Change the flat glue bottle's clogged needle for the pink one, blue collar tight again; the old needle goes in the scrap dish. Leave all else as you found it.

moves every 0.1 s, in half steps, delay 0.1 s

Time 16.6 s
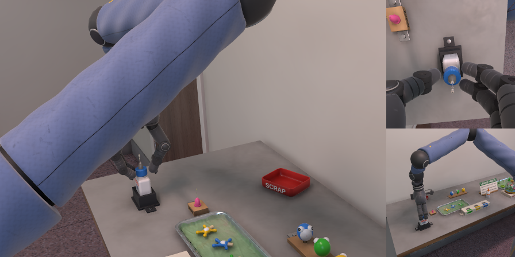C521 R456635548500600500400500508031t500473676i515526678m485526678e513524457

R498496499500592500500
R497498497500592500500e511522504
R496500499499594502500
R496498499500594500500
R496498499498590499500e505516504
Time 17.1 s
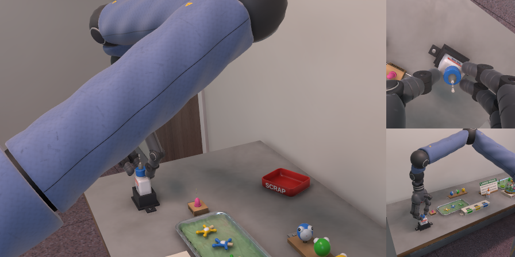C521 R455635547500600500437500578031t500473676i515526678m485526678e516530458

R496496499500586500500e492484497
R496496499500582500500e487472496
R494496500500574500500e481460494
R496498499500556500500e475452492
R496498499500530500500
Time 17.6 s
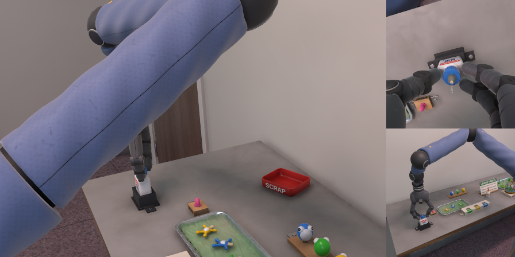C521 R455634547501600500507500600031t500473676i515526678m485526678e511520457

Re499496497
hold
R498496499
R498496499500498500500t500504500i500496500m500495500
R498496499500494500500
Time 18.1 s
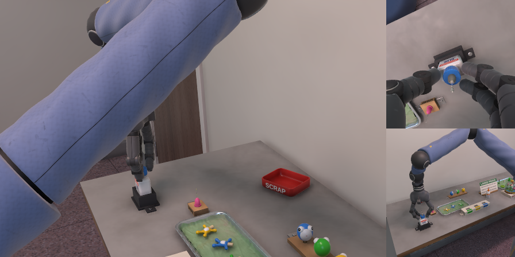C521 R455635547500600500507500600029t500474676i515526678m485525678e510519456

R498498499500488500500i500496500m500495500
R498498499500482500500t500504500i500496500m500495500
R498498499500476500500i500496500m500495500
R498498499500470500500t500499500i500496500m500495500
R496498499500460500500t500504499i500497499m500496499e494490498
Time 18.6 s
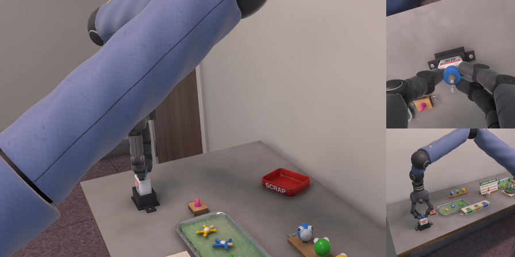C521 R455635547500600500488500599020t500477676i515521678m485518678e510519456

R496498499500444500500t500514495i500490496m500491496
R498496499500428500500t500523490i500484493m500486493e490484499
R500496500500416500500t500523490i500483493m500484493
R497496501503406499500i500482493e486478497
R497498501503404499500m500484494
